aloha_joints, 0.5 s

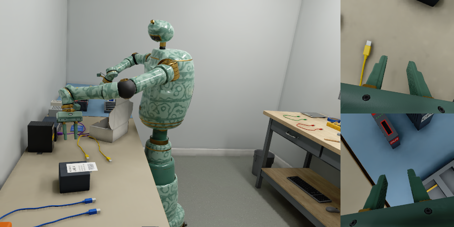R joints 85 80 -106 128 -157 79 -117, 401 -391 132, 40 -18 -90, -42 -91 0, 37. L joints 76 40 -86 66 101 -116 173, 532 406 110, -11 41 -91, 96 27 1, 36. Torso joints 410. Base. Camera 433 1743 627, -26 -93 -26, -96 24 11
[1.329, 0.703, -1.493, 1.157, 1.759, -2.032, 3.012, 0.33, 1.483, 1.399, -1.852, 2.229, -2.742, 1.378, -2.045, 0.34, 0.410, 0.000, 0.000, 0.000]

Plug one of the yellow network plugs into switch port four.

[1.326, 0.695, -1.490, 1.136, 1.754, -2.026, 2.995, 0.33, 1.484, 1.392, -1.850, 2.224, -2.737, 1.378, -2.045, 0.34, 0.410, -0.056, -0.029, -0.010]
